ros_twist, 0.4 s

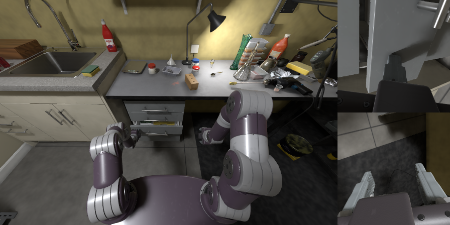R 417 -227 616, 53 0 -85, 85 0 53, 71. L 589 279 423, 87 0 -49, -49 1 -87, 0. Base. Head 0 48. Camera 21 0 1294, 67 0 -74, 0 -100 0

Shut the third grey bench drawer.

right_twist: {linear: {x: 0.000, y: 0.000, z: 0.000}, angular: {x: 0.00, y: 0.00, z: 0.00}}
right_gripper: {position: 0.071}
left_twist: {linear: {x: 0.059, y: 0.000, z: -0.002}, angular: {x: 0.00, y: -0.07, z: 0.00}}
left_gripper: {position: 0.000}
cmd_vel: {linear: {x: 0.000, y: 0.000}, angular: {z: 0.000}}
head: {pan: 0.00, tilt: 0.00}
